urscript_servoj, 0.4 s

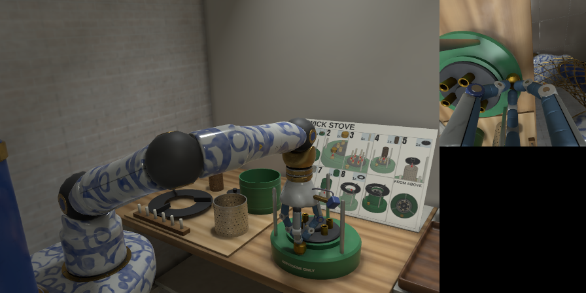R joints -72 -66 -96 95 -66 83 -144, 303 -421 97, 0 1 -100, -63 77 1, 8, tips 0 -13 144, 10 6 144, -10 5 143. Torso joints 533. Base. Camera -467 -661 559, 84 48 -27, 48 -88 -7
servoj([-1.2642, -1.1553, -1.6714, 1.6617, -1.1578, 1.4470, -2.5209])
rq_move(241)
set_thumb([0.000, -0.013, 0.144])
set_index([0.010, 0.006, 0.144])
set_middle([-0.010, 0.005, 0.143])
set_torso([0.533])
set_base([0.000, 0.000, 0.0000])

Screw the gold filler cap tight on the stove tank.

servoj([-1.2666, -1.1959, -1.6627, 1.6661, -1.1976, 1.4574, -2.8050])
rq_move(223)
set_thumb([0.000, -0.017, 0.146])
set_index([0.015, 0.009, 0.147])
set_middle([-0.015, 0.009, 0.146])
